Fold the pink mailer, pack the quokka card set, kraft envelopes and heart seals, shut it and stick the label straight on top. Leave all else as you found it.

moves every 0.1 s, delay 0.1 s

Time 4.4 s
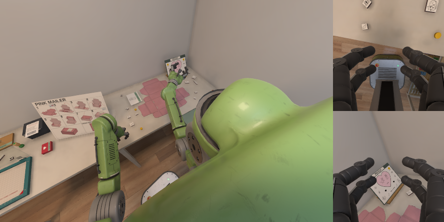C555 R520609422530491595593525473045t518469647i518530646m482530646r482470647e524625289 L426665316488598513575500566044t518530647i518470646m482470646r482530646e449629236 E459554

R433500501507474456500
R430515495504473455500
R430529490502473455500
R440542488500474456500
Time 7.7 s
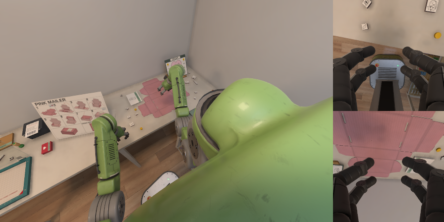C555 R495650409470588535424500435045t518469647i518530646m482530646r482470646e523623315 L426665315488598513575500566044t518530647i518470646m482470646r482530646e449628235 E459554

B519475486
R501502504 B527465481
L502501507499500500500 B528463479
B524469483
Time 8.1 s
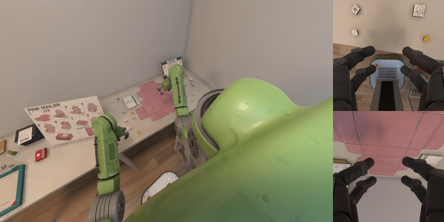C554 R495649411470588536424501435045t518469647i518530646m482530646r482470646e524623319 L426665317488598514575499566044t518530647i518470646m482470646r482530646e449628240 E459555

B514482490
hold
B499501499
B499501500
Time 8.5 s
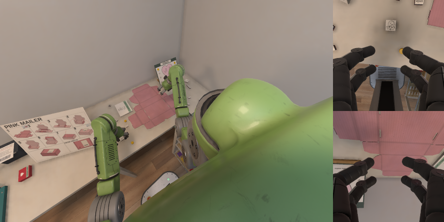C555 R494652406469589534424499435045t518469647i518530646m482530646r482470646e522623308 L425665312488599512575501566044t518530647i518470646m482470646r482530646e447627228 E459554

B501499499
B502497498
B504495497
B505494497
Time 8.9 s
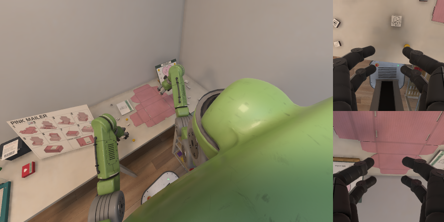C554 R495649410470588536424500435045t518469647i518530646m482530646r482470646e524623319 L426665317489598514575499566044t518530647i518470646m482470646r482530646e449628239 E459555

B505494497
B504494497
B504494497
B505494496
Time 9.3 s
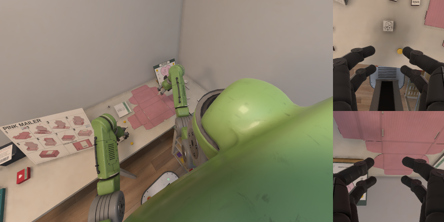C555 R495650408470589535424500435045t518469647i518530646m482530646r482470646e523623314 L426665315488598513575500566044t518530647i518470646m482470646r482530646e448628234 E459554

B506493496
B506492495
B507491495
B507491495
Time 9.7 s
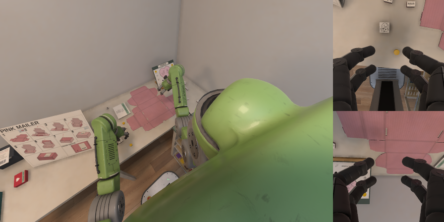C554 R495650409470588536424500435045t518469647i518530646m482530646r482470646e523623316 L426665316489598513575500566044t518530647i518470646m482470646r482530646e449628236 E459554

B507491495
L500499497 B506492495
B507492495
B507491495
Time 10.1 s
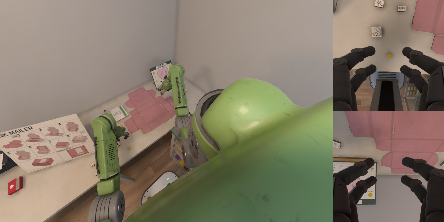C555 R495650409470588535424500435045t518469647i518530646m482530646r482470646e523623315 L426665315488598513575500566044t518530647i518470646m482470646r482530646e449628235 E459554

B507491495
B507491495
B507492495
B506492495
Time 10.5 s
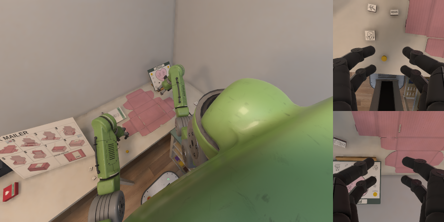C555 R495650409470588535424500435045t518469647i518530646m482530646r482470646e523623315 L426665315489598513575500566044t518530647i518470646m482470646r482530646e449628236 E459554

B506492495
B506492496
B506493496
B505493496
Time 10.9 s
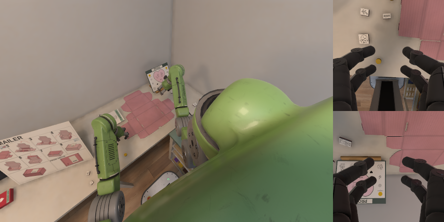C555 R495650409470588536424500435045t518469647i518530646m482530646r482470646e523623315 L426665315488598513575500566044t518530647i518470646m482470646r482530646e449628236 E459554

B505494496
B504494497
B504495498
B503496498
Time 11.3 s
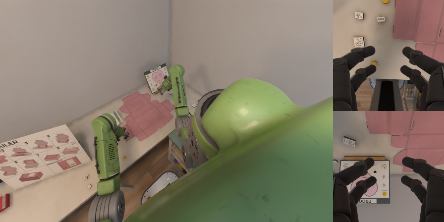C555 R495650409470588535424500435045t518469647i518530646m482530646r482470646e523623315 L426665315488598513575500566044t518530647i518470646m482470646r482530646e449628235 E459554

B503497498
B502497498
B502497499
hold
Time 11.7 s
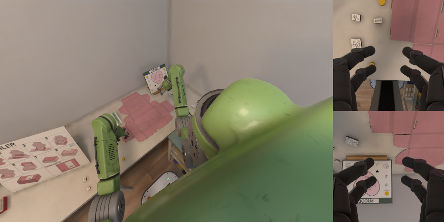C555 R495650409470588535424500435045t518469647i518530646m482530646r482470646e523623315 L426665315488598513575500566044t518530647i518470646m482470646r482530646e449628235 E459554

hold
hold
hold
hold
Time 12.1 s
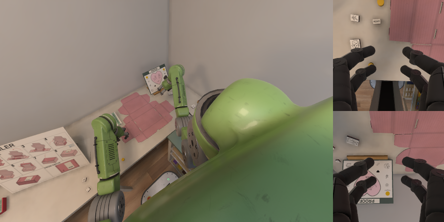C555 R495650409470588535424500435045t518469647i518530646m482530646r482470646e523623315 L426665315488598513575500566044t518530647i518470646m482470646r482530646e448628235 E459554

hold
hold
hold
hold
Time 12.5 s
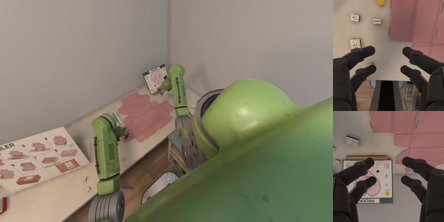C555 R495650409470588535424500435045t518469647i518530646m482530646r482470646e523623315 L426665315488598513575500566044t518530647i518470646m482470646r482530646e449628236 E459554

hold
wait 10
L499500499500500501500
L495500499500500502500
L490500499501501505500
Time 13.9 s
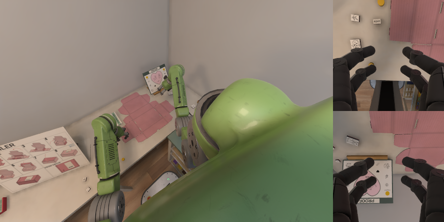C555 R495650409470588535424500435045t518469647i518530646m482530646r482470646e523623315 L426665315488598513575500566044t518530647i518470646m482470646r482530646e449628236 E459554

L485500500501501508500
L480500500501501511500
L476499501501502513500
L471498502502503516500
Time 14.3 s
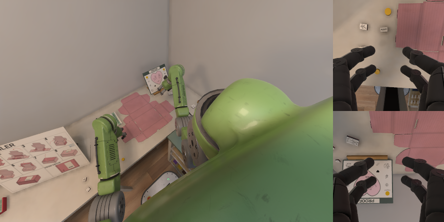C555 R495650409470588535424500435045t518469647i518530646m482530646r482470646e523623315 L420665316478597514575508565044t518530647i518470646m482470646r482530646e449628235 E459554

L467495503502503519500
L464492504502504522500e502502497
L463487505502505524500e502501496
L463483506502507526500e502502495
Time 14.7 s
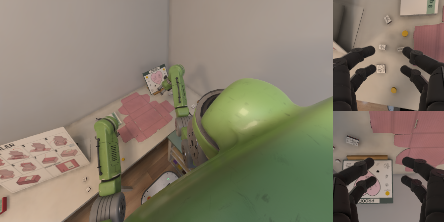C555 R495650409470588535424500435045t518469647i518530646m482530646r482470646e523623315 L406664318455588517574526562044t518530647i518470646m482470646r482530646e449630234 E459554

L464478508502508528500e502504495
L467474511502510530500e502505495
L471468515502512532500e502505494
L478464518501514533500e502505494
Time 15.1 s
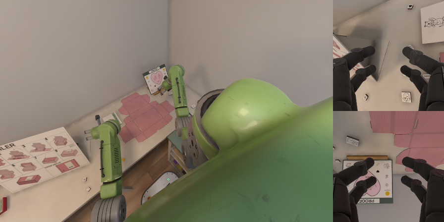C555 R495650409470588535424500435045t518469647i518530646m482530646r482470646e523623315 L390655322428565526566552555044t518530647i518470646m482470646r482530646e450631232 E459554

L487461521500516534500e503504492
L497461525499519534500e503504491
L508462528498522535500e502505491
L520465531497524535500e502505491
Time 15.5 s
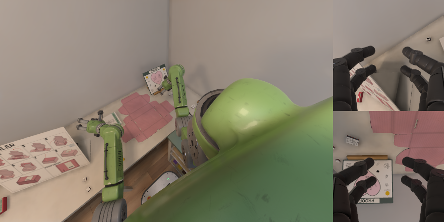C555 R495650409470588535424500435045t518469647i518530646m482530646r482470646e523623315 L383638332414527544546578542044t518530647i518470646m482470646r482530646e451633229 E459554

L532471533495526535500
L544478534493528534500
L554486534492529532500
L562494532491530531500
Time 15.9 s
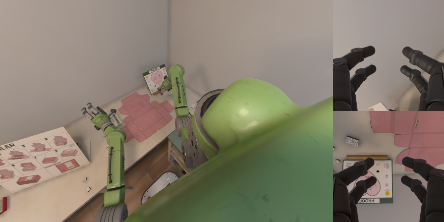C555 R495650409470588535424500435045t518469647i518530646m482530646r482470646e523623315 L396625347430493571514596524044t518530647i518470646m482470646r482530646e452635226 E459554

L566501530490532529500
L568506527488532527500
L566510523487531525500
L562513519486530524500e498495509
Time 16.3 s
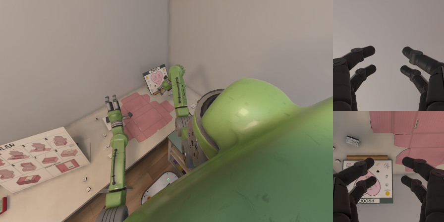C555 R495650409470588535424500435045t518469647i518530646m482530646r482470646e523623315 L423625361471485595482598510044t518530647i518470646m482470646r482530646e452635225 E459554

L555516515484528521500e497496513
L544521511481524519500e496495517
L533522507480521519500e496492519
L520524503478517518500e495491520
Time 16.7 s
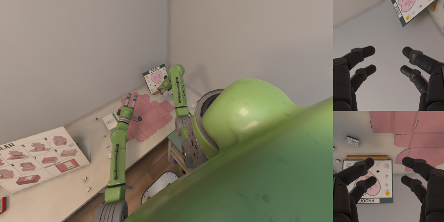C555 R495650409470588536424500435045t518469647i518530646m482530646r482470646e523623316 L447631368511504599455589502044t518530647i518470646m482470646r482530646e451633229 E459554

L508525498477513518500e495491520
L497525494476509517500e495490519
L488524490476505517500e496490520
L480521487476501517500
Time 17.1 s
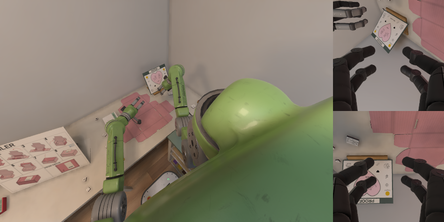C555 R495650409470588535424500435045t518469647i518530646m482530646r482470646e523623315 L452644368524539589433573487044t518530647i518470646m482470646r482530646e450630236 E459554

L473519484477498516500
L468513482478496515500
L466509480480494515500e497490514
L465504480482493515500e497492513
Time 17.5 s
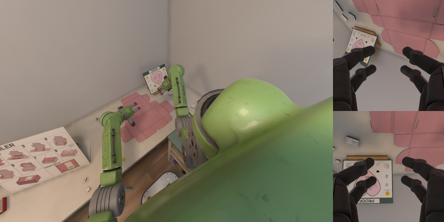C555 R495650409470588535424500435045t518469647i518530646m482530646r482470646e523623315 L441653362511569572420548466044t518530647i518470646m482470646r482530646e448625242 E459554

L466501479483492514500e497492512
L467497480485492512500e497491511
L470495480487492511500e498492510
L474494482489492510500e498494509
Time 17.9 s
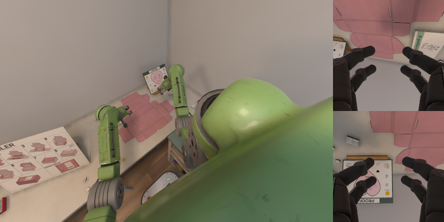C555 R495650409470588535424500435045t518469647i518530646m482530646r482470646e523623315 L426654353489584553417522448044t518530647i518470646m482470646r482530646e447622246 E459554

L478493484491493508500e499495508
L482494486493494507500
L486494489495496505500
L492496492496497504500
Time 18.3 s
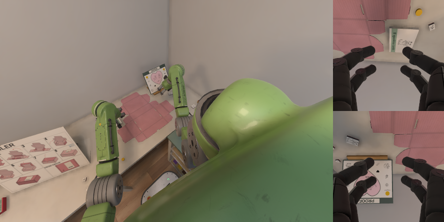C555 R495650409470588535424500435045t518469647i518530646m482530646r482470646e523623315 L416652346474588540421505439044t518530647i518470646m482470646r482530646e446620249 E459554

L496497495
hold
hold
hold
R500502498 L500502499
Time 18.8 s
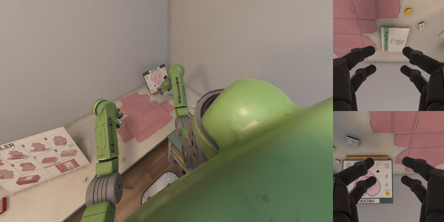C555 R495650409470588535424500435045t518469647i518530646m482530646r482470646e523623315 L413651344470588536423500436044t518530647i518470646m482470646r482530646e446619249 E459554

R500509498e500509501 L500509499e499510502
R500518498e500518501 L500518498e499520502
R500525499e500524501 L500525498e500525501
R500526499e500525500 L499527499e500524500
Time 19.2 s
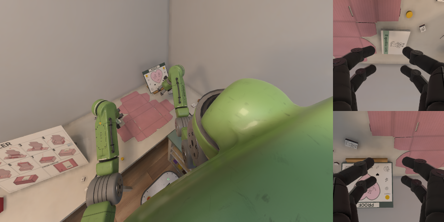C555 R495650409470588535424500435045t518469647i518530646m482530646r482470646e523622315 L413651344470588536423500436044t518530647i518470646m482470646r482530646e446618250 E459554

R500525499e500525500 L500527499e500524500
R500522499e500524501 L500523498e500524501
R500515499e499521503 L500516498e499521503
R500507498 L500508498e499513503
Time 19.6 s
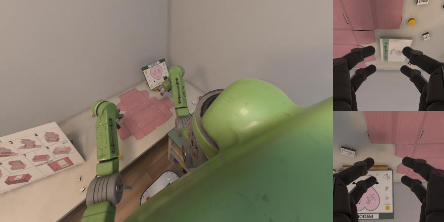C555 R495651409470588535424500435045t518469647i518530646m482530646r482470646e523622315 L413652344470588536423500436044t518530647i518470646m482470646r482530646e446618249 E459554

hold
L500498499
R500500498
hold
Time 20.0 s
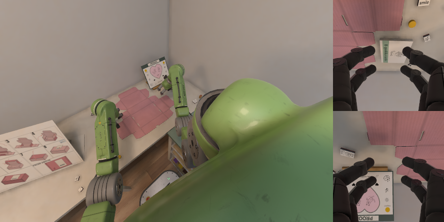C555 R495649409470588536424500435045t518469647i518530646m482530646r482470646e523623315 L413650344470588536423500436044t518530647i518470646m482470646r482530646e446619250 E459554

R499501500 L500501499t500499500i500501500m500501500r500499500
R494512511 L495512508502499502500t500495500i500504500m500504500r500496500
R489526524 L489527519505499504500
R486536533 L486536526507499505500t500495500i500504500m500504500r500496500
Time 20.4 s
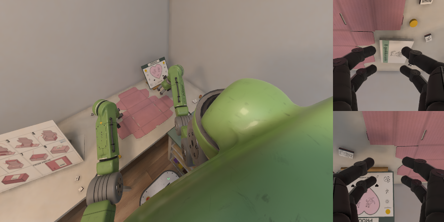C555 R493653412470588535424500435045t518469647i518530646m482530646r482470646e523623317 L412654347468587537423500436039t518527647i518472646m482472646r482528646e446620251 E459554

R485537534 L486537526507500505500t500496500i500504500m500504500r500496500
R487536528 L489535520505500505500i500504500m500504500r500496500
R490533519 L493532513504500503500t500496499i500505499m500505499r500495499
R494530509502501500500 L496528506503500502500t500499500i500500501m500500501r500500501
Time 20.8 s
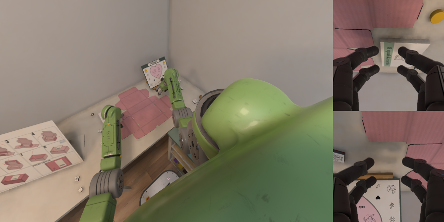C555 R488669425470589534424499435045t518469647i518530646m482530646r482470646e520620325 L407669356463582543424499435029t518522646i518477646m482477646r482524646e446622253 E459554

R498526502 L498524500t500498500i500503500m500503500r500497500
R503518494 L503516492t500501501i500500501m500500501r500500501
R508507487 L509507485
R511505479 L511503480m500499500
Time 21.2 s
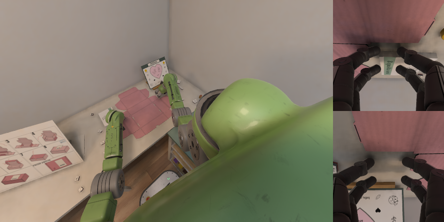C555 R487677426470588537423500436044t518470647i518530646m482530646r482470646e519621327 L407677357462581545424500435026t518521647i518479646m482479647r482522647e446625253 E459554

R512505476i500501501 L511503477t500501500i500499500
R511505475 L511503476
R511505475499499500500i500502501 L511503476t500501500i500499500
R511505476 L512503476
